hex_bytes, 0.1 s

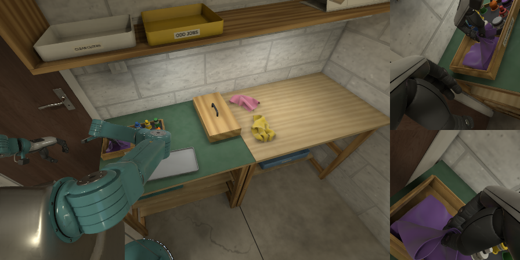R -466 711 584, 0 100 0, -26 0 96, 0, tips 16 38 124, 22 50 126, 5 49 125. L -643 631 441, 0 100 0, -33 0 -94, 39, tips 15 -20 124, 21 -74 126, 4 -74 126. Base. Camera 1609, -4 75 66, 100 6 0

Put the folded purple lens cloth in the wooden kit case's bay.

806846834800800800FFF80080080080080080080080080080080080080080080096C800800800800800800800800800800800800
